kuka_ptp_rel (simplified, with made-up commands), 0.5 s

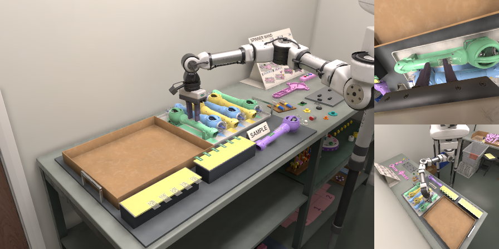R joints 66 97 -98 78 -77 86 -33, 764 -266 82, -6 5 -100, 69 -72 -8, 31. Torso joints 668. Base. Camera 780 923 663, 1 -89 -46, -100 -1 0

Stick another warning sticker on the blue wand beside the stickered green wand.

PTP_REL {A1 -0.07, A2 0.06, A3 0.02, A4 -0.06, A5 0.07, A6 0.05, A7 0.00}
